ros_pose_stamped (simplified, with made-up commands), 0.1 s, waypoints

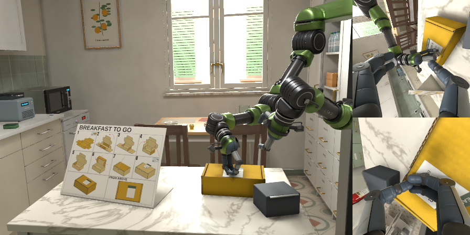R 680 -3 941, 4 43 -90, -7 -90 -43, 0, tips 0 -6 129, 12 2 129, -12 2 129. L 640 103 1120, -23 -87 -43, 39 32 -86, 70, tips 0 44 144, 12 -43 145, -12 -43 145. Base. Camera 1351 932 1381, -41 -89 -18, -90 43 -4
right_pose: {position: {x: 0.6797, y: -0.0027, z: 0.9411}, orientation: {x: -0.974, y: 0.039, z: -0.012, w: 0.222}}
right_gripper: {position: 0.0000}
right_thumb: {thumb_x: 0.0000, thumb_y: -0.0057, thumb_z: 0.1287}
right_index: {index_x: 0.0115, index_y: 0.0019, index_z: 0.1292}
right_middle: {middle_x: -0.0115, middle_y: 0.0017, middle_z: 0.1285}
left_pose: {position: {x: 0.6405, y: 0.1031, z: 1.1201}, orientation: {x: 0.235, y: 0.813, z: -0.532, w: 0.011}}
left_gripper: {position: 0.0701}
left_thumb: {thumb_x: 0.0000, thumb_y: 0.0444, thumb_z: 0.1444}
left_index: {index_x: 0.0115, index_y: -0.0428, index_z: 0.1450}
left_middle: {middle_x: -0.0115, middle_y: -0.0427, middle_z: 0.1451}
base: {forward: 0.0000, left: 0.0000, turn_left: 0.000}

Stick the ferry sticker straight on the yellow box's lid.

right_pose: {position: {x: 0.6797, y: -0.0027, z: 0.9611}, orientation: {x: -0.973, y: 0.038, z: -0.010, w: 0.226}}
right_gripper: {position: 0.0001}
right_thumb: {thumb_x: 0.0000, thumb_y: -0.0036, thumb_z: 0.1285}
right_index: {index_x: 0.0115, index_y: 0.0030, index_z: 0.1299}
right_middle: {middle_x: -0.0115, middle_y: 0.0029, middle_z: 0.1295}
left_pose: {position: {x: 0.6423, y: 0.1038, z: 1.1184}, orientation: {x: 0.233, y: 0.816, z: -0.530, w: 0.008}}
left_gripper: {position: 0.0698}
left_thumb: {thumb_x: 0.0000, thumb_y: 0.0444, thumb_z: 0.1436}
left_index: {index_x: 0.0115, index_y: -0.0427, index_z: 0.1451}
left_middle: {middle_x: -0.0115, middle_y: -0.0426, middle_z: 0.1452}
base: {forward: 0.0002, left: 0.0001, turn_left: 0.001}
